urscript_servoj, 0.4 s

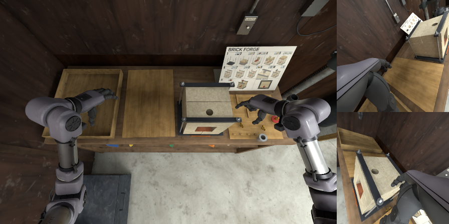R joints 1 47 121 62 -76 -8, 448 -351 322, -6 7 -100, 83 56 -1, 55, tips 15 -1 124, 25 95 126, 5 43 74, -11 40 66, -27 38 59. L joints 9 20 131 36 -100 -8, 451 270 361, 0 0 -100, -86 50 0, 96, tips 15 25 117, 27 -118 116, 5 -119 117, -17 -119 114, -42 -113 95. Torso joints 786. Base. Head 0 68. Camera 216 0 934, 37 0 -93, 0 -100 0
servoj([0.0113, 0.8230, 2.1036, 1.0848, -1.3208, -0.1416]) # right
rq_move(108) # right
set_thumb([0.015, -0.001, 0.124]) # right
set_index([0.025, 0.095, 0.126]) # right
set_middle([0.005, 0.043, 0.074]) # right
set_ring([-0.011, 0.040, 0.066]) # right
set_little([-0.027, 0.038, 0.059]) # right
servoj([0.1536, 0.3474, 2.2939, 0.6274, -1.7486, -0.1348]) # left
rq_move(0) # left
set_thumb([0.015, 0.025, 0.117]) # left
set_index([0.027, -0.118, 0.116]) # left
set_middle([0.005, -0.119, 0.117]) # left
set_ring([-0.017, -0.119, 0.114]) # left
set_little([-0.042, -0.113, 0.095]) # left
set_torso([0.786])
set_base([0.000, 0.000, 0.0000])
set_head([-0.0014, 1.1950])

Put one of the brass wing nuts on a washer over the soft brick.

servoj([0.0305, 0.9082, 2.0125, 1.2368, -1.2614, -0.3385]) # right
rq_move(168) # right
set_thumb([0.015, 0.017, 0.124]) # right
set_index([0.023, 0.081, 0.126]) # right
set_index([0.028, -0.119, 0.116]) # left
set_middle([0.005, -0.120, 0.118]) # left
set_little([-0.042, -0.114, 0.094]) # left
set_base([0.000, 0.000, -0.0001])
